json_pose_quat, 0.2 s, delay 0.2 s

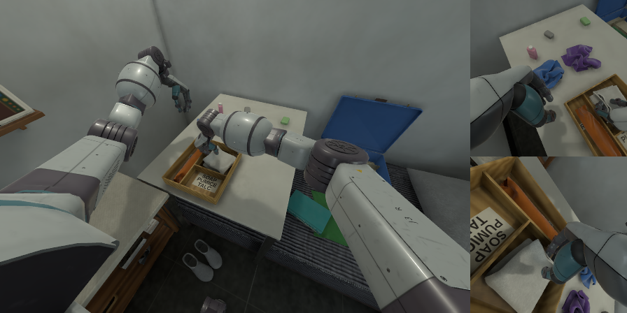R 664 358 68, 31 -29 -91, 2 95 -30, 22, tips 21 37 153, 30 79 154, 6 79 155. L 773 576 219, -46 -26 -85, -89 17 42, 22, tips 21 -37 153, 30 -79 155, 6 -80 154. Base. Head 22 49. Camera 173 29 688, 61 25 -75, 37 -93 0
{"right": {"position": [0.664, 0.358, 0.068], "rotation": [0.156, -0.014, 0.976, -0.150], "gripper": 0.022, "thumb": [0.021, 0.037, 0.153], "index": [0.030, 0.079, 0.154], "middle": [0.006, 0.079, 0.155]}, "left": {"position": [0.773, 0.576, 0.219], "rotation": [0.267, 0.641, -0.717, -0.056], "gripper": 0.022, "thumb": [0.021, -0.037, 0.153], "index": [0.030, -0.079, 0.155], "middle": [0.006, -0.080, 0.154]}, "base": [0.000, 0.000, 0.000], "head": [0.383, 0.849]}

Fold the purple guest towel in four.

{"right": {"position": [0.664, 0.368, 0.087], "rotation": [0.156, -0.016, 0.974, -0.166], "thumb": [0.021, 0.036, 0.153], "index": [0.030, 0.080, 0.155], "middle": [0.006, 0.080, 0.155]}, "left": {"thumb": [0.021, -0.036, 0.153], "index": [0.030, -0.080, 0.155]}}
